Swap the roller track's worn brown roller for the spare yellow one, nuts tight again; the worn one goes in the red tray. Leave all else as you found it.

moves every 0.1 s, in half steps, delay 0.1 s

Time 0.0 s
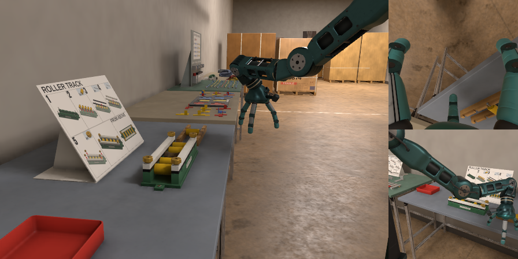C513 R561567554500600500401500489148t500416653i573542653m427542653e587504503

hold
R500494500
R500480500e500482500
R500464500e500464500
R500452500e500456500
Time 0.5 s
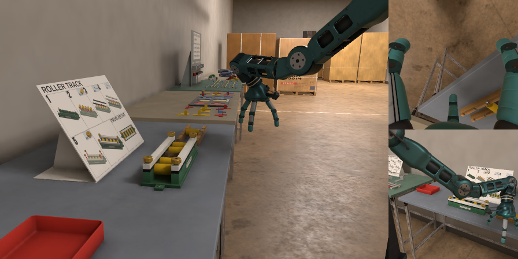C513 R561563554500600500401500489148t500416653i573542653m427542653e587503503

R500450498e500458500
R500454498e500458500
R500462500e500458500
R500474500e500460500
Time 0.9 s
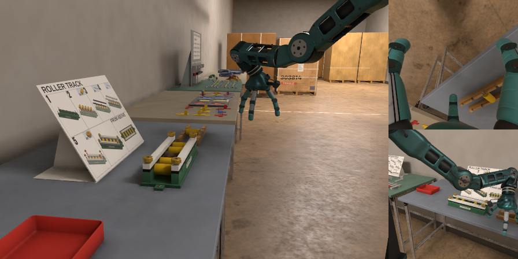C513 R561553554500600500401500489148t500416653i573542653m427542653e587493503

Re500476500
hold
hold
hold
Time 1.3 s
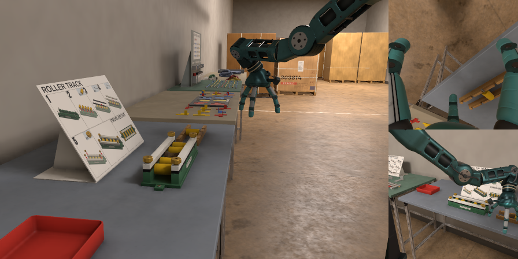C513 R561551554500600500401500489148t500416653i573542653m427542653e587488503

hold
R495504486502488502500t500504500i497498500m503498500
R487510469504474502500t500509500i492495500m508495500
R480514447506462502500t500512500i490494500m510494500
R475514427508454502500t500510500i491495500m509495500
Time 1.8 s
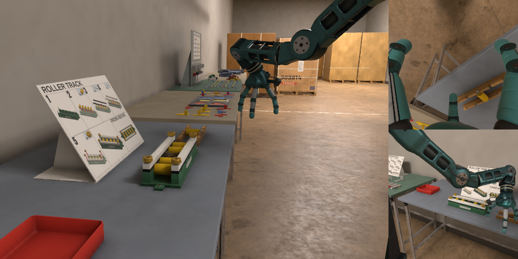C513 R559552551499600501402499480142t500420653i569540653m431540653e588492499

R472512409508452502500t500507500i491495500m509495500
R470508401506452502500t500505500i491495500m509495500
R470504403504456502500t500505500i491495500m509495500
R472504405504460502500t500506500i491495500m509495500
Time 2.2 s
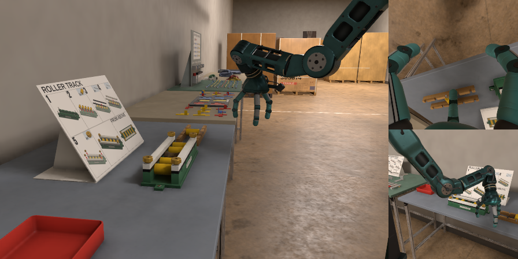C513 R553554533496600506415500448116t500432653i557533653m443533653e594504482

R472502405504462502500t500507500i491495500m510494500
R472502399502462502500t500508500i490494500m510494500
R472500397500464502500t500508500i490494500m510494500
R472500397500464500500t500508500i490494500m510494500
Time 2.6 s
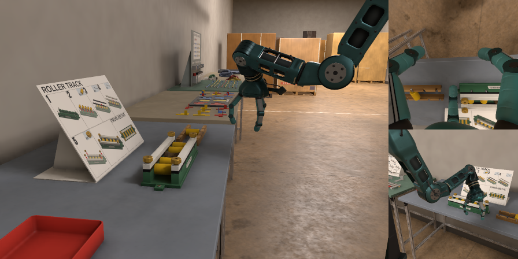C513 R547555512493599507434501425093t500440653i546526653m455526653e599510469

R474500401500466500500t500508500i490494500m510494500
R474502403498468502500t500508500i489494500m511494500
R474502405498470502500t500511500i489494500m510494500
R476502405498470500500t500512500i495497500m505497500
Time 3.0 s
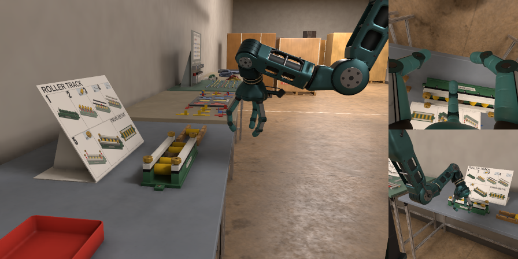C513 R541555490491599506455501411068t500451653i534519653m467519653e602512460

R476500405498472498500t500513500i496498500m504498500
R474502405498474498500t500506499i498499499m502499499
R472502401498474498500t500509497i486492495m514492495
R474502399496472498500t500503500i499499500m501500500
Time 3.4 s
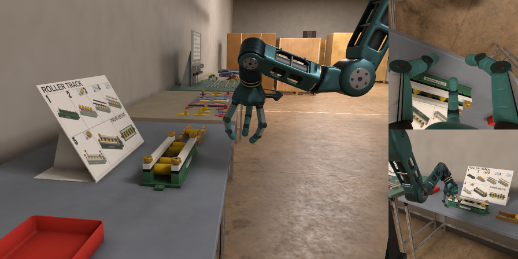C513 R536555470491600503475501403048t500465653i527516653m473516653e601512454

R474502399496474498500t500504500i496498499m504498499
R474500401498476496500t500512497i489494495m511494495
R476498399498480496500t500501500i504502501m496502501
R478498397498480496500t500498501
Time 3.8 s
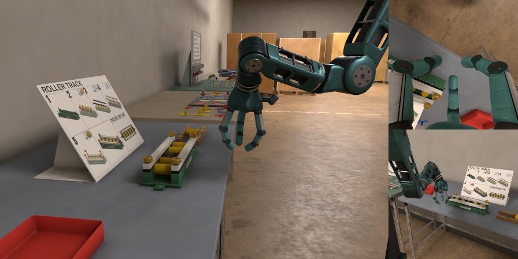C513 R530556448493600501494500400031t500472651i519511650m481511650e596510446

R480496401498482494500
R482494405500484494500t500498501
R486492407500486496500
R490490413498488496500
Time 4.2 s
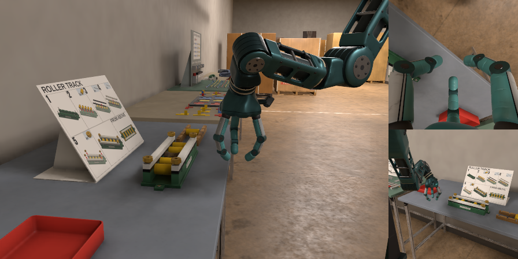C513 R526555427497600500507501400042t500470652i525515652m475515652e589504436

R493490434498492496500
R496492456500496498500
R499494480500498498500
R500496494
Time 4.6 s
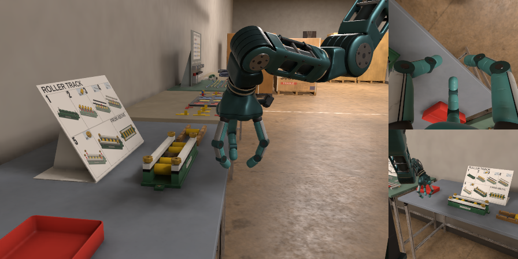C513 R524553412500600500513501401043t500470652i526515652m474515652e584498428

hold
hold
B501500499
B507500490
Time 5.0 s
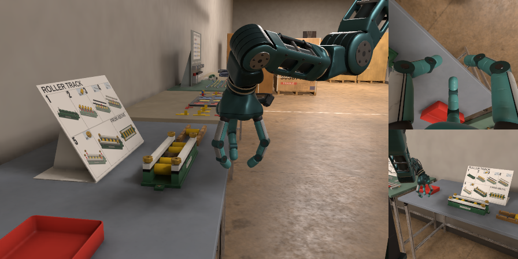C513 R524553411500600500514500401043t500470652i526515652m474515652e583497427

B519500473
R496502504 B531499455
B540498443
R488508505 B544497438
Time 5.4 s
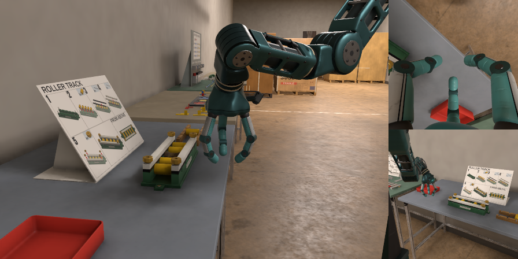C513 R516552419499600500507500400043t500470652i526515652m474515652e574498432

B543498440
B537498449
B527499463
B514500481
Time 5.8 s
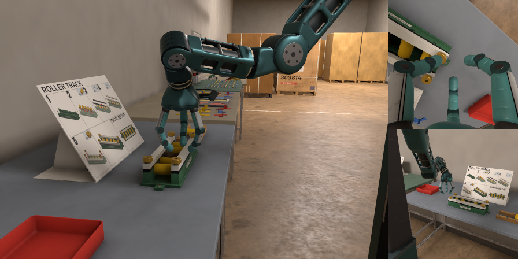C513 R491554444501600500489500401043t500470652i526515652m474515652e553498445

R508494494
hold
hold
hold
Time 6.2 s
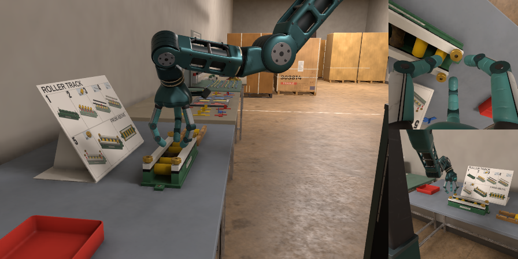C513 R488553449500600500486500401043t500470652i526515652m474515652e549497448

hold
hold
hold
hold
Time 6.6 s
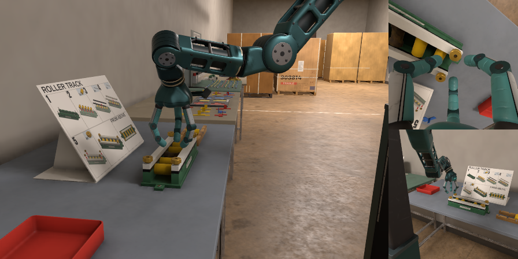C513 R488553449500600500486500401043t500470652i526515652m474515652e549498448

R504512498500514500500
R504528498500532500500
R502540498500544500500
R500544496500550500500
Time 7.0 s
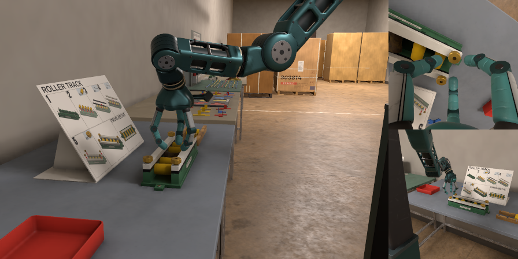C513 R489556448500600500475500403043t500470652i526515652m474515652e548496448

R500540498500546500500
R502530500500542502500
R502516500500562502500
R500504498498586502500
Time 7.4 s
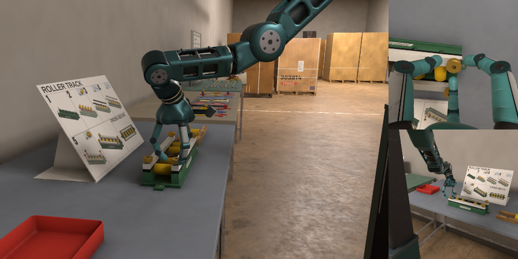C513 R489564448500600500444500417043t500470652i526515652m474515652e541490448

R498498500498598500500
R500498502498594498500
R500498504500560498500
R500498502500522500500
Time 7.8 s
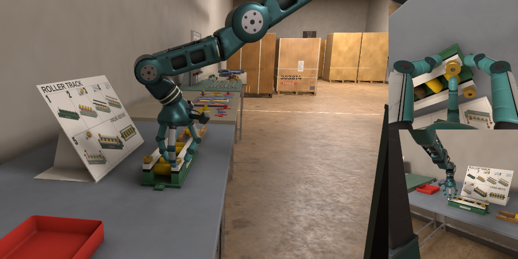C513 R489565447499600500405499469043t500470652i526515652m474515652e531479451

hold
hold
Rt500503500i498499500m502499500
Rt500508500i493496500m507496500
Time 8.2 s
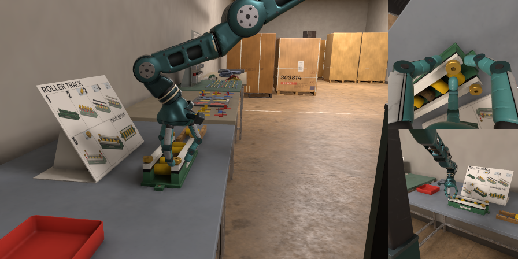C513 R489565448500600500402500479043t500470652i526515652m474515652e530477452

Rt500501500i498499500m502499500
Rt500506498i491495497m509495497
R502500500t500504500i497498500m503498500
Ri497498501m503498501
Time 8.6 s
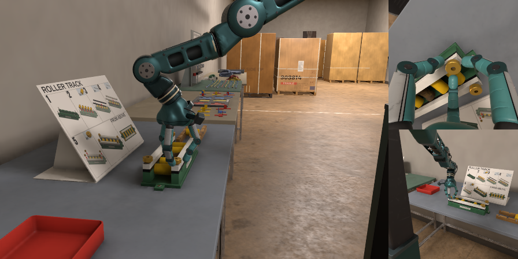C513 R489565448500600500402500479033t500475652i521512652m479512652e530477452

Rt500503501i501501501m502499501
Rt500502499i496498498m504498498
Rt500508496i488493494m511494494
Rt500507496
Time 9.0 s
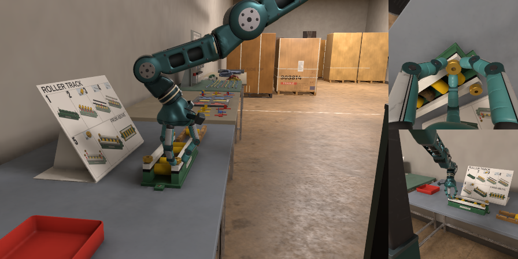C513 R489565448499600500402499479024t500480652i518511652m482510652e531478452

R500500500500492500500t500507496i488493494m511494494
R500498500500454500500
R500498500500414500500t500507497
R500500500502396500500
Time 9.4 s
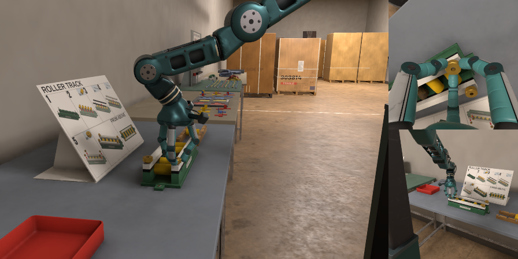C513 R489565448500600499410499457022t500481651i517510651m483510651e532480451

R500498500502392500500t500509496i487492493m512493494
R500498500500392500500t500511495i485491491m514492492
R500500500500390500500t500512494i483490490m516490491
R502500500502390502500
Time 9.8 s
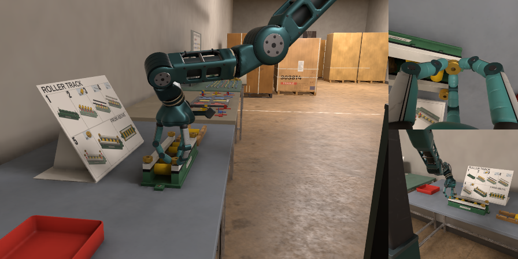C513 R489565447500600499468499405021t500481651i517510651m484509651e544493448

R502498500502390502500
R502498500500390500500
R502498500500390500500i484490491
R502498500500390500500
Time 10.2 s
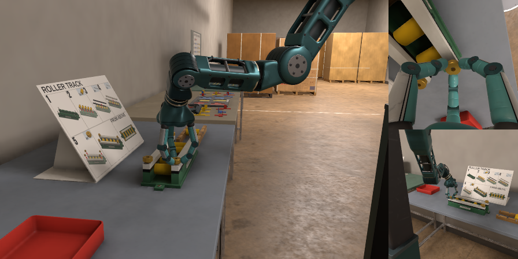C513 R489565447501600500547500412021t500481651i516509651m484509651e559504449

R502500500500392502500
R502500500498392502500
R500498502498398500500
R498498502498436500500
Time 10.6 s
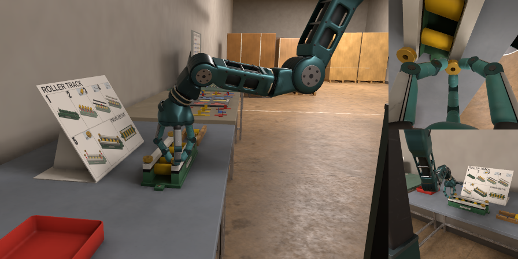C513 R489565447500600501596500473021t500481651i516509651m484509651e570511455

R498498500498476502500
hold
hold
R498498500498504500500t500509496i488492493m512492494
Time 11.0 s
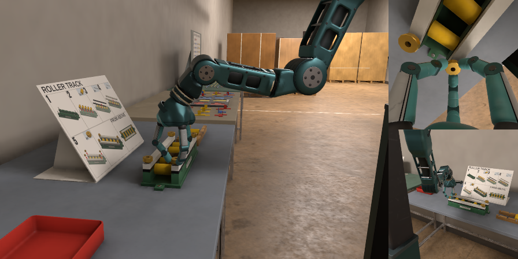C513 R489565447499600501600501492021t500481651i516509651m484509651e572512457

R500498500498510500500t500503499i496497498m504497498
R500498500500518500500t500499500i501500500m499500500
R500500500500530498500t500499500
R500500500498562498500t500498500i501501500m499501500
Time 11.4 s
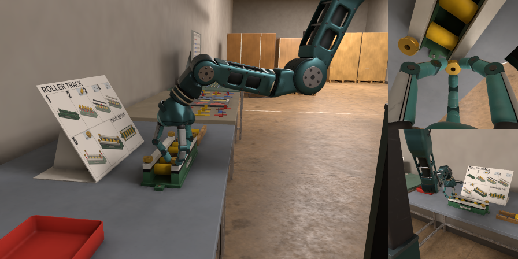C513 R489565447499600501598501483024t500480651i518510651m482510652e572512456

R500500500498592498500t500498500i502501500m499501500
R500502500500608500500t500498500m498501500
R500502498502610500500i502501500
R498500498502610500500t500498500i503501500m498501500
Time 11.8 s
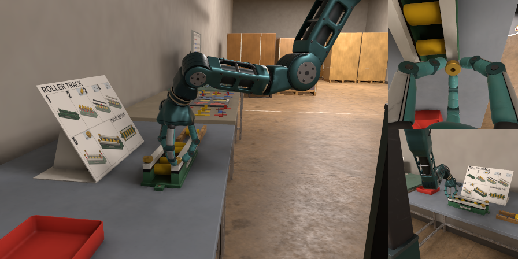C513 R489565448500600499566500425028t500477651i519511651m480511652e566509453

R498498498500610498500t500497501i503502501m497502501
R500500500500610498500t500497501
R500500502500610500500i502501501
R500500502500610500500
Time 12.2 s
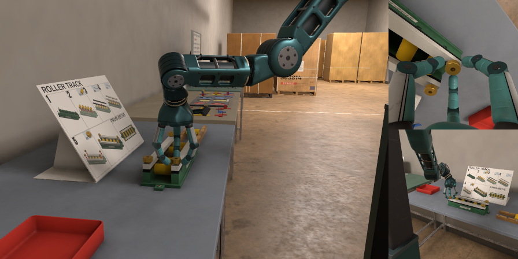C513 R489565447500600500490500400035t500474652i522513652m478513652e552500448

R500498500498610500500t500499500m499501500
R500498500498610500500
R500498500498608500500
R500498502498610500500
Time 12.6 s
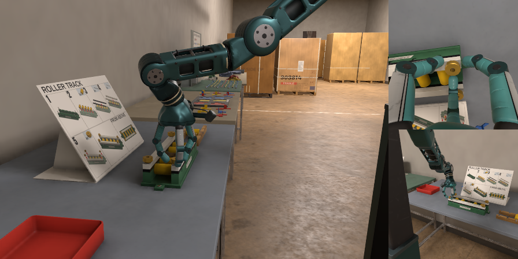C513 R489565447499600500421499439037t500473652i523513652m477514652e539488448

R500500502498610500500
R500500502498610500500
R498500502498610500500
R498500500498610500500
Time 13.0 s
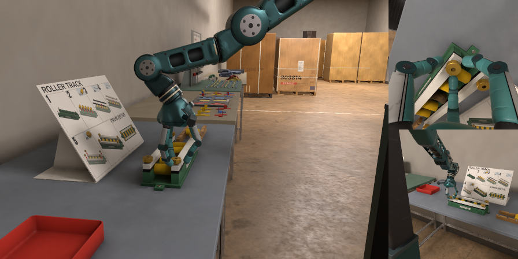C513 R489565447499600501401499515037t500473652i523513652m476514652e533481455

R500500500498610500500
R502502502498610500500
R500502502498610500500
R500500500498610500500
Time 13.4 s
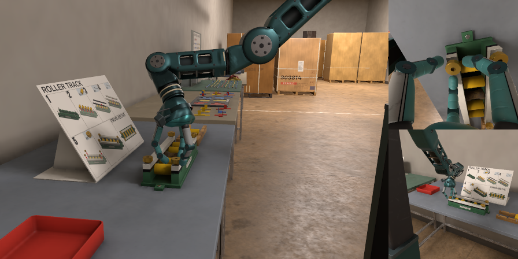C513 R489565448500600501444499583037t500473652i523513652m476514652e542493461

R502500500500608502500
R502500500500610502500
R502500500500610500500
R502500500500610500500
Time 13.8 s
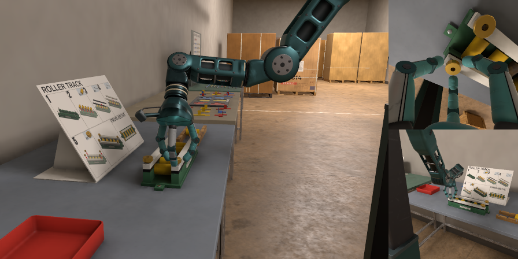C513 R489565448500600500522500598037t500473652i523513652m476514652e557504463

R500502500500610502500
R500502500500610502500
R500500498500602502500
R500500498502564502500
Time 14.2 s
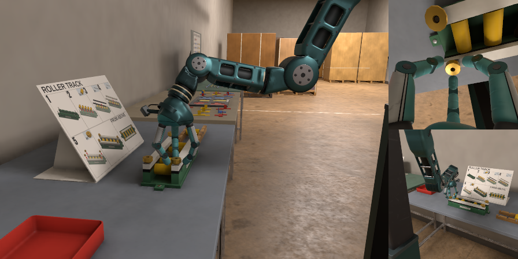C513 R489565448501600499586500552037t500473652i523513652m476514652e569511461

hold
R500500500500504500500
R500500500500500500500
Rt500502500i498499500m502499500
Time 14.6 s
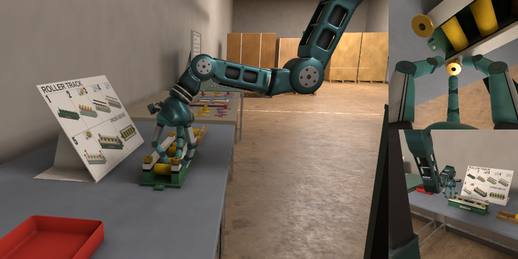C513 R489565447500600500594501534037t500473652i523513652m476514652e571512459

Rt500504500i496498500m504497500
Rt500504500
Rt500504500i496498500m504497500
Rt500504500i497498500m504498500
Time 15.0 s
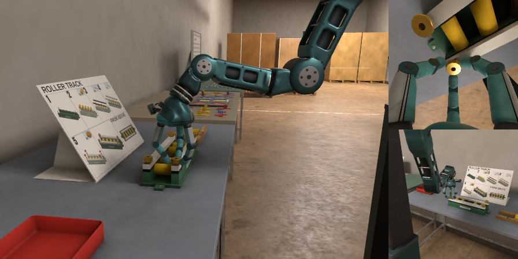C513 R489565447500600500594500535029t500477652i520511652m480512653e571512459

Rt500503499i495497498m505497498
Rt500508496i488493494m511493494
Rt500510496i486492493m514492493
R500500500500492500500t500510496
R500500502500454500500i486492493m513492493
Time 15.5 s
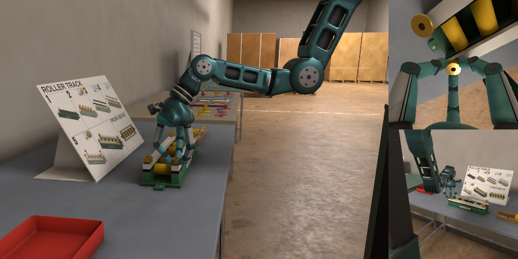C513 R489565447500600500594500535022t500480651i517510652m484509651e571512459

R500500502500412498500t500510496
R500500502500392498500t500510495i485491492m514492492
R500500502500386500500t500512495i483490491m515491492
R500498502498386500500t500513494i482489490m517490491
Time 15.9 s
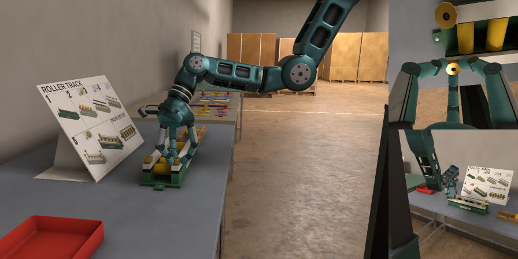C513 R489565447500600501563499577021t500481651i517510652m484509651e566509462

R500498502498386500500
R498500502500386500500
R498500500500386500500
R498498500500386498500t500512495i483490491m516491491
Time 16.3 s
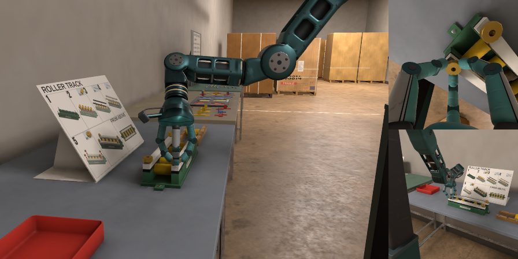C513 R489565448499600500485499599021t500481651i516509652m484509652e553502463

R498500500500386498500
R498500500502386500500
R498498500502386500500t500511495i484491491m515492492
R500498500502386500500
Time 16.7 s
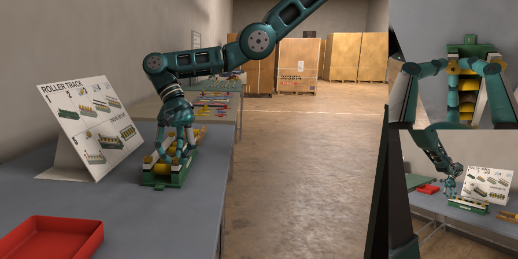C513 R489565448499600500417499555021t500481651i516509652m484509651e538489460

R500500498502386500500i485491492m514492493
R500500498504386500500
R500500498504386500500t500510495
R500500498504386500500
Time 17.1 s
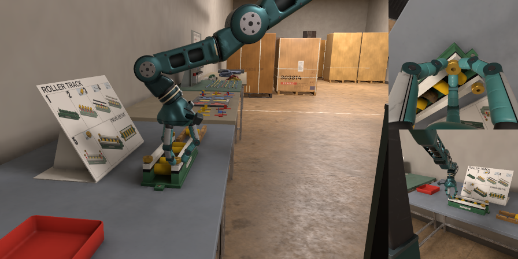C513 R489565448499600499403498476021t500481651i516510652m484509652e533481452

R500500498502386500500i486491492
R500500498502386500500m514492492
R500500498504386500500t500511495i484490491m515492492
R500500498504386500500t500512495i484490491
